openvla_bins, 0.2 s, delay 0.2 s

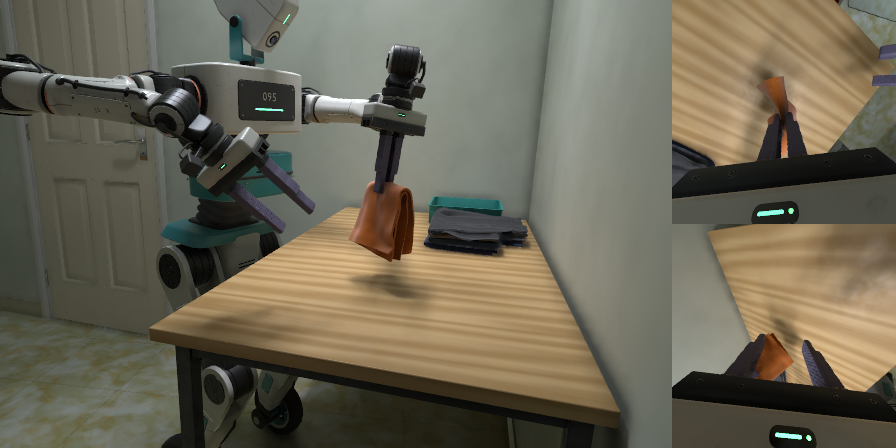R -78 -15 804, 68 62 39, -71 44 55, 69. L 99 -76 942, -15 98 15, -90 -7 -44, 9. Base. Camera 1120, 2 -98 -22

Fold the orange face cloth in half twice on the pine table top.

130 127 134 139 132 126 147 129 122 130 129 143 129 12 128 128 128
